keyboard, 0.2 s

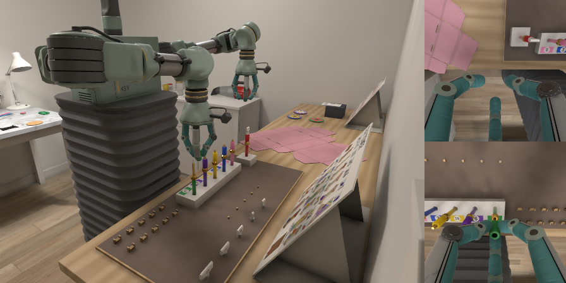R -40 295 692, 1 100 0, -88 0 -47, 10, tips 0 -14 146, 11 6 146, -10 6 146. L 134 216 1093, -1 100 0, -5 0 -100, 35, tips 0 26 146, 22 -13 147, -22 -13 146. Base. Camera 1274, 0 35 94, 100 0 0

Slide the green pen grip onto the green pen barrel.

R> a8 f1 w6 x10
